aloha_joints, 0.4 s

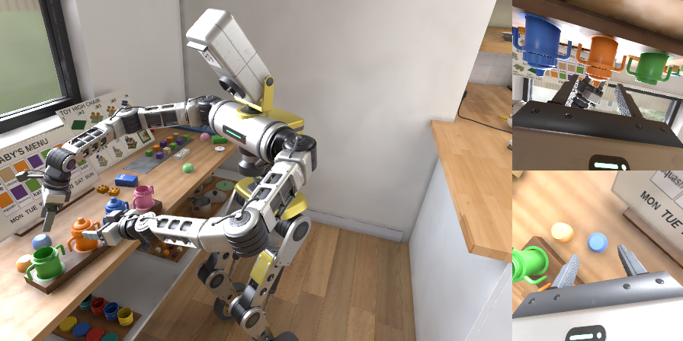R joints 80 38 -87 69 68 -67 42, 633 -264 84, 40 -5 -91, -11 -99 0, 71. L joints 76 24 -102 90 9 -6 -111, 526 -97 115, 43 -84 -33, 89 45 0, 67. Torso joints 389. Base. Camera 679 756 734, -58 -66 -48, -76 64 4
[1.330, 0.427, -1.773, 1.574, 0.164, -0.105, -1.935, 0.61, 1.403, 0.655, -1.514, 1.208, 1.183, -1.162, 0.738, 0.65, 0.389, 0.000, 0.000, 0.000]

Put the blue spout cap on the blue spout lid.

[1.330, 0.427, -1.773, 1.574, 0.164, -0.106, -1.935, 0.61, 1.357, 0.601, -1.512, 1.098, 1.175, -1.101, 0.693, 0.65, 0.389, 0.000, 0.000, 0.000]
